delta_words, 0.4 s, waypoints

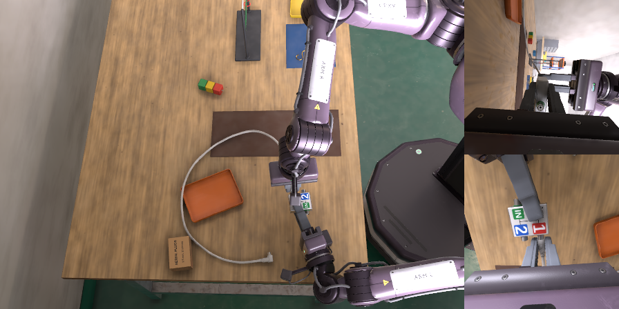R 42 1174 454, 0 100 0, -100 0 -8, 12. L 51 1177 396, -32 0 95, 1 -100 0, 19. Camera 2024, -9 90 42, 100 10 0

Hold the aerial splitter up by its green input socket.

R left 2 away 19 tipaway 0 close 12 L near 1 tipaway 0 close 19
